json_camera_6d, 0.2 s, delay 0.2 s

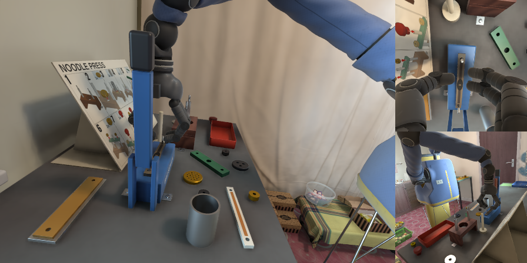R -102 20 540, -7 93 35, 100 8 -1, 23, tips 0 -24 158, 15 22 160, -15 22 160. Base. Camera 316, 12 -93 -36
{"arm": {"position": [-0.102, 0.020, 0.540], "rotation": [0.040, -0.353, 0.935, 0.997, 0.081, -0.012], "gripper": 0.023, "thumb": [0.000, -0.024, 0.158], "index": [0.015, 0.022, 0.160], "middle": [-0.015, 0.022, 0.160]}, "base": [0.000, 0.000, 0.000]}

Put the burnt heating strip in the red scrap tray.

{"arm": {"position": [-0.105, 0.048, 0.552], "rotation": [0.040, -0.354, 0.934, 0.997, 0.077, -0.014], "gripper": 0.023, "thumb": [0.000, -0.024, 0.159], "index": [0.015, 0.022, 0.160], "middle": [-0.015, 0.022, 0.160]}, "base": [0.000, 0.000, 0.000]}
